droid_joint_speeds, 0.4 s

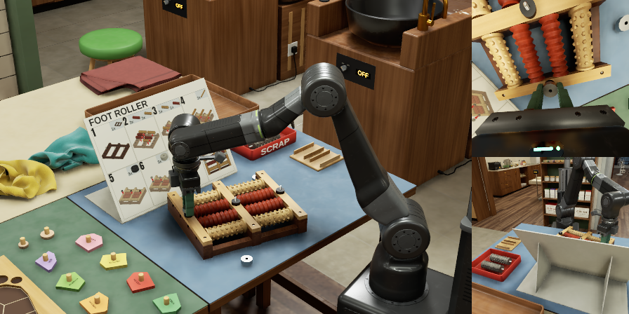R joints -32 37 69 0 74 161, 560 239 81, 0 0 -100, -78 63 0, 27. Torso joints 299. Base. Camera -529 1541 1168, 51 -71 -48, -81 -58 -1

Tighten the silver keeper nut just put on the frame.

[0.00, 0.00, 0.00, 0.00, 0.00, 0.12, 0.66, 0.000, 0.000, 0.000, 0.000]
